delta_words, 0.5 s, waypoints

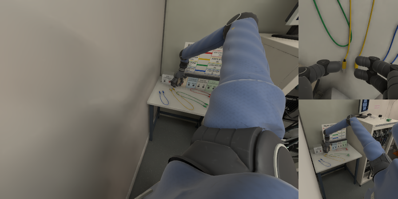R 291 602 926, -17 98 -9, -88 -19 -44, 27, tips 0 -26 159, 15 24 160, -15 24 160. Base. Head -39 40. Camera 662, 0 65 76, 100 0 0

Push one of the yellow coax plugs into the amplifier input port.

R left 3 down 47 away 7 cw 2 close 1t500500500i500500500m500500500 B500500500
